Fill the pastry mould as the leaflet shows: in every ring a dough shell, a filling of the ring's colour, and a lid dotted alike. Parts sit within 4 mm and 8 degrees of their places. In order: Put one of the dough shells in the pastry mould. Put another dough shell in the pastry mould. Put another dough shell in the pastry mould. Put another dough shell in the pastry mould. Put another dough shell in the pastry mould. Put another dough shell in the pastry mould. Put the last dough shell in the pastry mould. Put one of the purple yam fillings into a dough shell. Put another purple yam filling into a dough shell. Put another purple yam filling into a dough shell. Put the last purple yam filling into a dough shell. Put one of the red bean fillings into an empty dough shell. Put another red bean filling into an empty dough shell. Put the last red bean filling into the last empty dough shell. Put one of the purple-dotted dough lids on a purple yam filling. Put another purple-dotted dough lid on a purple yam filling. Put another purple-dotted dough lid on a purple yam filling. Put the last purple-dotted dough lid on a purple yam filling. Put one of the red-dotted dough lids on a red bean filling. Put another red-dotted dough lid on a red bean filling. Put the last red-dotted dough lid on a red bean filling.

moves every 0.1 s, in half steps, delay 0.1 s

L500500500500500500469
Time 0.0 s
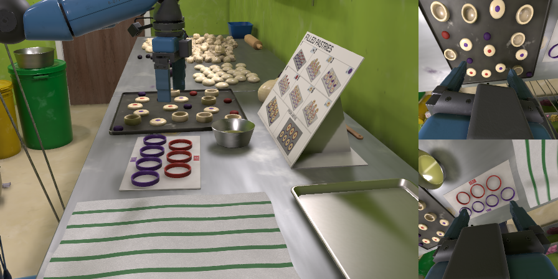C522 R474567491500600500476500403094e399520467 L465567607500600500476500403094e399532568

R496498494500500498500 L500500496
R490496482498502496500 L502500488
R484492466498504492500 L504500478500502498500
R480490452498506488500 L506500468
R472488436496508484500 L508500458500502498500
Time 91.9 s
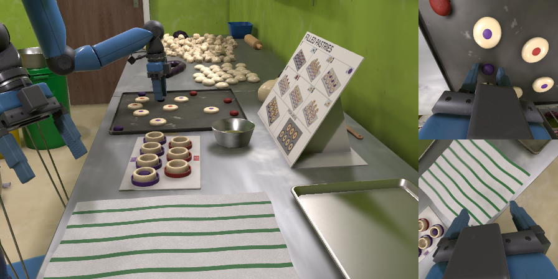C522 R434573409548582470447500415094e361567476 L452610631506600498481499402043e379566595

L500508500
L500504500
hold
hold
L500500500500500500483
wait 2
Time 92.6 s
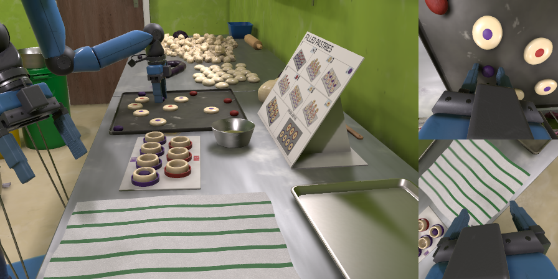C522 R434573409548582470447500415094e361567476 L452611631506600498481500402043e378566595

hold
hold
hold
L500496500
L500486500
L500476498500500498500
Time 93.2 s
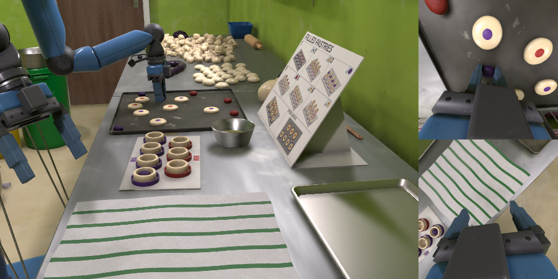C522 R434573409548582470447500415094e361567476 L452611631506600498481500402028e378566595

L502464486500500496500
L502456470500500496500
L504458446500500496500
L504466424
L504472408498500498500
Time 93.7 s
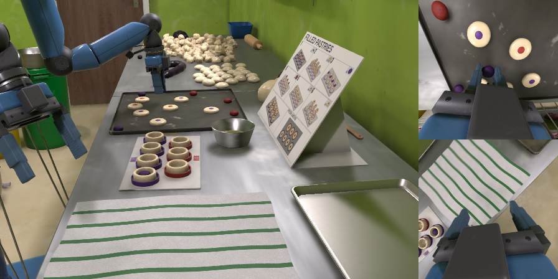C522 R434572409548582470447500415094e361567476 L452600621510600499481500402028e376566592

L506476398498500496500
L506482394
L506484394
L506488394
L505490392
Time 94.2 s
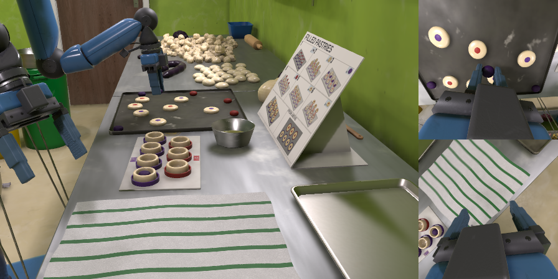C522 R434573409548582470447500415094e361567476 L454595596512599499482501402028e374567588

L505492392498500498500
L505492392
L505494392
L507496392
L507498392
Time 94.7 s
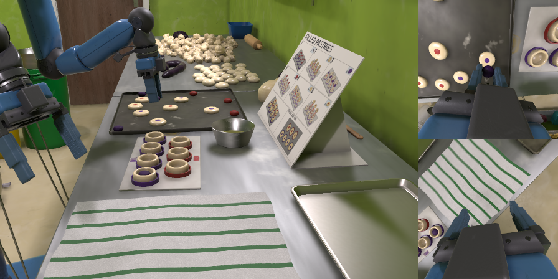C522 R434573409548582470447500415094e361567476 L455592566512599498482501402028e377566584

L507496392
L505498392
L505500392500500502500
L505502392
L505502390
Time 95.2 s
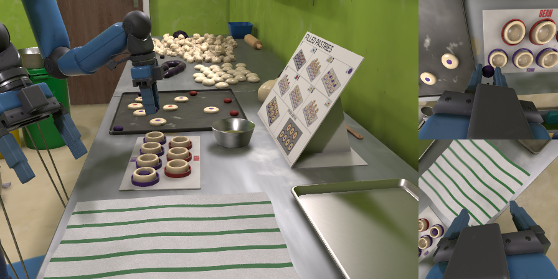C522 R434573409548582470447500415094e361567476 L456592537512599499482501402028e386564575

L505504392498500502500
L506504394
L504506402498500502500
L504508412
L504510428500500502500
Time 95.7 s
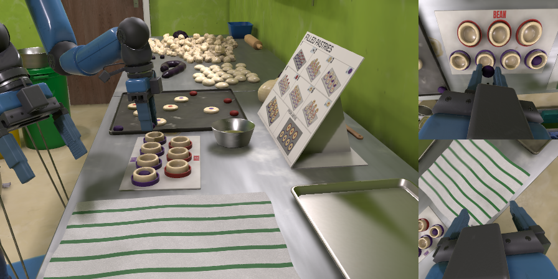C522 R434573409548582470447500415094e361567476 L457593508510599499482501402028e395558560

L504510444500500504500
L502510460
L500510476498500502500
L500508488500500502500
L500504494500500502500
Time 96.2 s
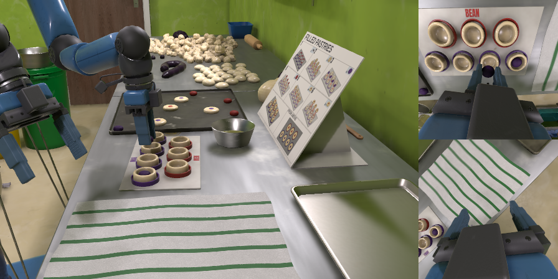C522 R434573409548582470447500415094e361567476 L458596494508600499482500402028e399552551

hold
hold
hold
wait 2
L500508500
L500518500
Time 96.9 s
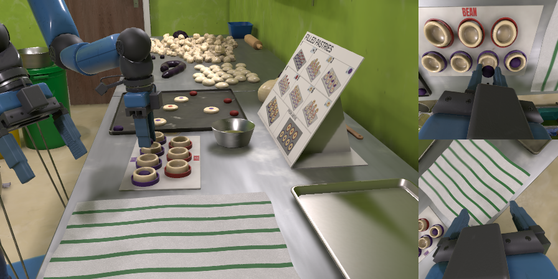C522 R434573409548582470447500415094e361567476 L458597493507600499482500402028e399552550

L500526502
L500528502
L500524500
L500518500
L500512500
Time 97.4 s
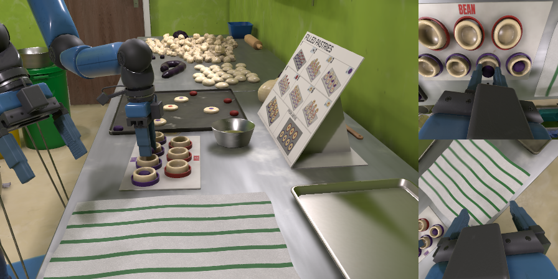C522 R434573409548582470447500415094e361567476 L458603493507600499482500402028e399552551

L500508500
hold
hold
hold
L498500500500500502515
hold
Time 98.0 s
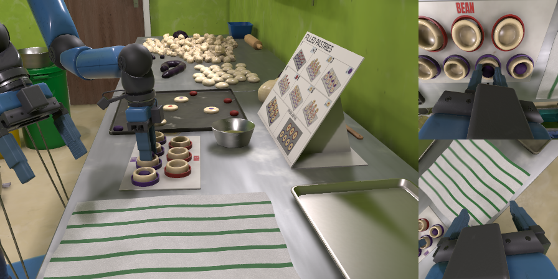C522 R434573409548582470447500415094e361567476 L458605493507600499482500402028e399552551

hold
hold
hold
hold
L500492500498500498500
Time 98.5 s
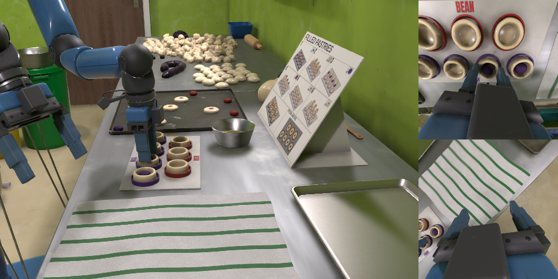C522 R434573409548582470447500415094e361567476 L458606493506600499482500402043e399552551

L502482500498500494500
L500474510500496490500
L498470524498492488500
L496472546498486486500
L492476570500478488500
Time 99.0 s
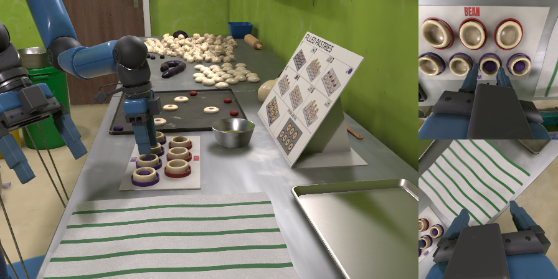C522 R434573409548582470447500415094e361567476 L458600495513599498485500401043e396555554

L488480588500470490500
L486482600500466492500
L484486606502464494500
L483490608502464494500
L483492608502464496500
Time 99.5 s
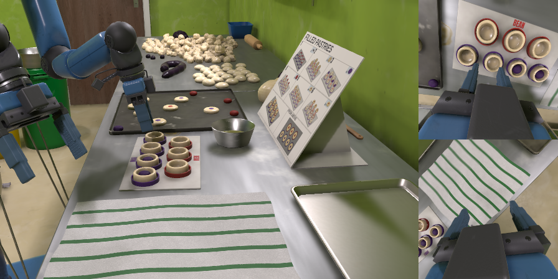C522 R434573409548582470447500415094e361567476 L455595519522598502513499401043e385563568

L483492608502464498500
L483494608502464498500
L483496608502464498500
L483496608502464498500
L481496608504464500500
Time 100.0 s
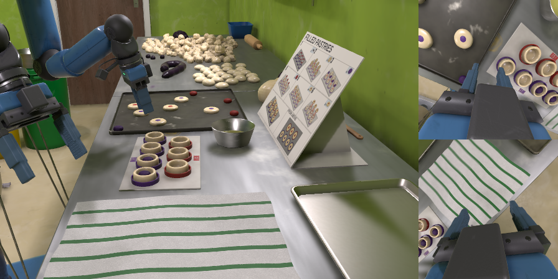C522 R434573409548582470447500415094e361567476 L450592552523597511548499412043e371567583

L481498608502464500500
L482500606502464500500
L482500606502464500500
L481500608502464500500
L481502608500464502500
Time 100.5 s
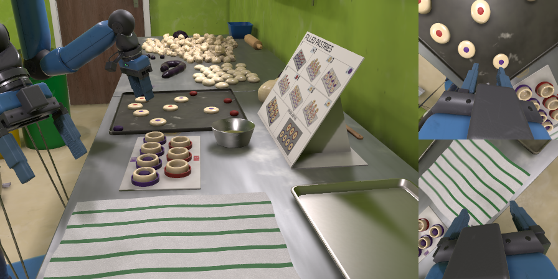C522 R434573409548582470447500415094e361567476 L444592582518597519575499434043e362567588

L480502606500464502500
L480502606500464502500
L480504606498464502500
L480506606498464502500
L480506606498464502500
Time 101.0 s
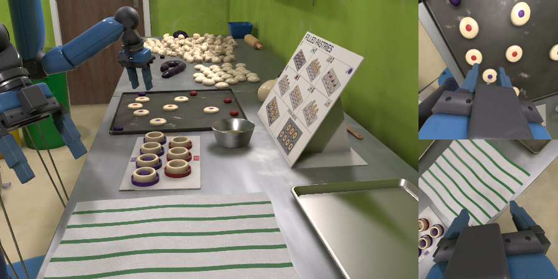C522 R434573409548582470447500415094e361567476 L439592608510597521591499460043e361567587

L480508606496464502500
L482510606496464502500
L482512598494466502500
L484512588492470500500
L488514572492474500500
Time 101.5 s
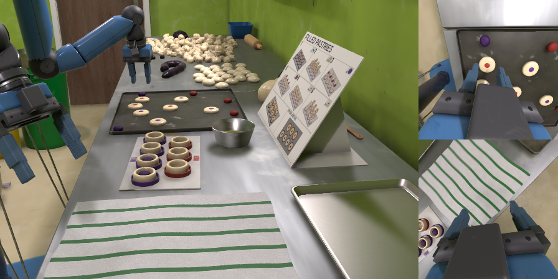C522 R434573409548582470447500415094e361567476 L434595639501599517600500495043e370567591

L490516554490480500500
L494514534490488500500
L496510518492494500500
L498506506494498500500
L500502502
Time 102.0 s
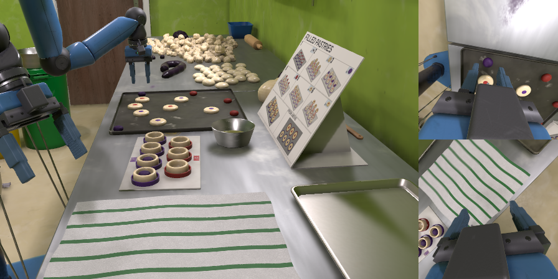C522 R434572409548582470447500415094e361567476 L432599649500600508600500508043e374566596

L502502500
hold
L500500500
hold
L500500500498500500500
hold
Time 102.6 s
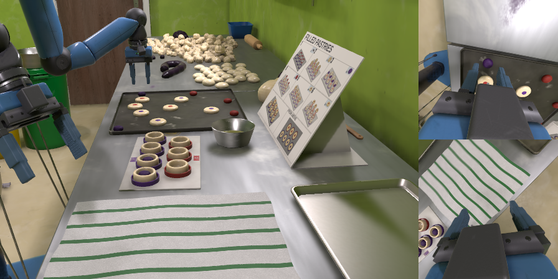C522 R434573409548582470447500415094e361567476 L432599650500600507600500508043e374566596

hold
L498510500
L498522500502500500500
L500534500
L500542500
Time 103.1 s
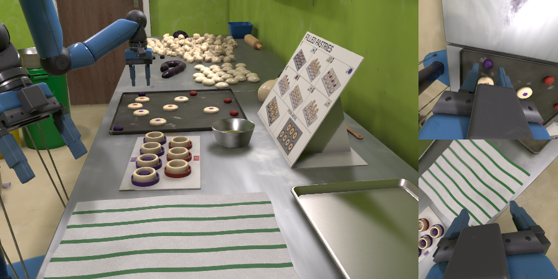C522 R434573409548582470447500415094e361567476 L432602650500600507600500508043e374566596

L500536500
L500524500
L500514500
L500508500
L500504500
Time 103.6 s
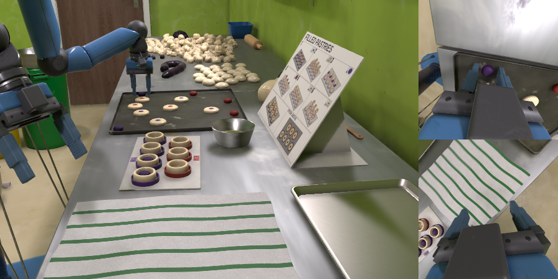C522 R434573409548582470447500415094e361567476 L432610650499600507600500508043e372567594

hold
hold
L500500500500500500483
hold
hold
hold
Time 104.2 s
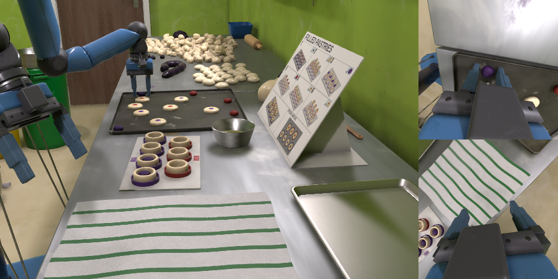C522 R434573409548582470447500415094e361567476 L432611650499600507600500508034e372567594

hold
hold
L500496500
L498486500502500500500
L500474498504500500500
L502462488508504500500
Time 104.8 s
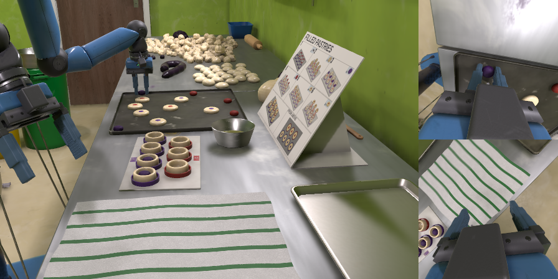C522 R434573409548582470447500415094e361567476 L432608649500600509600500508028e372567594

L506456472512512500500
L510460446512520500500
L516466424510526500500
L520472408506532500500
L520476400504536500500
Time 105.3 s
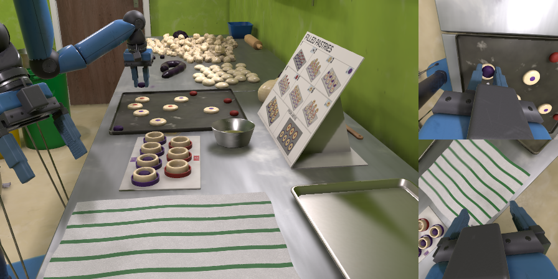C522 R434573409548582470447500415094e361567476 L435597633503598518599499488028e367567588

L522482396504538500500
L522486394502538500500
L521488392500538498500
L523490392500538498500
L523492392500538500500
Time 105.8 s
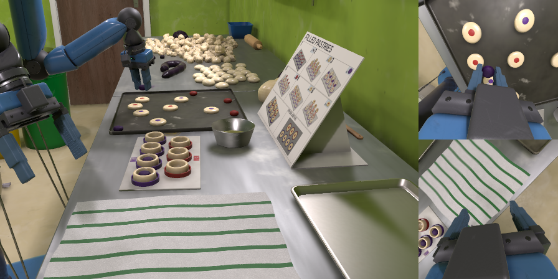C522 R434573409548582470447500415094e361567476 L441593603511598519588500453028e362567587

L523494392500538500500
L521496390498538500500
L521496388498538500500
L523496390498538500500
L523500390496538502500
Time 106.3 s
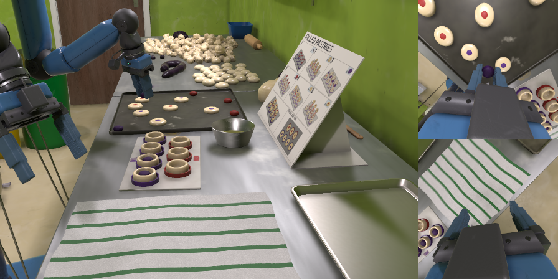C522 R434573409548582470447500415094e361567476 L446592576516597516569500427028e366567587

L523500388496540502500
L523500388496540502500
L521502390496538502500
L521504388498538504500
L521504390498538504500
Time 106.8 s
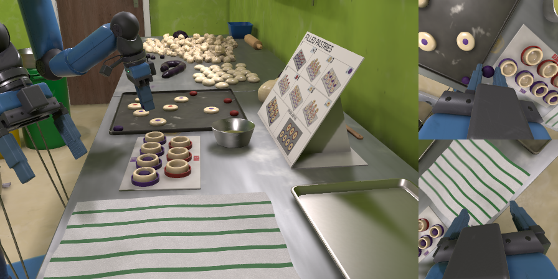C522 R434573409548582470447500415094e361567476 L453592542518598507534501406028e380566577

L521506392496538506500
L518508400496534508500
L516510412496530508500
L512512430498524508500
L508512448498518508500
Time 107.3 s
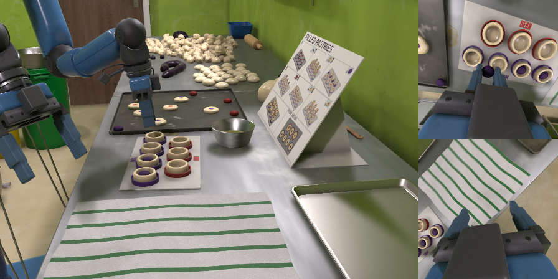C522 R434573409548582470447500415094e361567476 L457595517513599501505500400028e391561565

L504510468498512508500
L502508484498506506500
L502504494498502504500
L502502498
hold
